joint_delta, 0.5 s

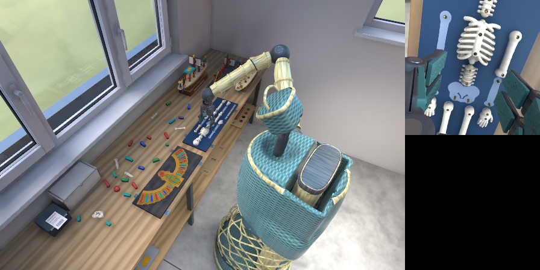R joints 133 46 36 120 -72 -60 -42, 635 -253 80, 1 1 -100, 99 13 1, 73. Torso joints 523. Base. Camera -137 800 1348, 41 -54 -73, -79 -62 1

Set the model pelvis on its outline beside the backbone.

R499499501499500501496500 B500500646
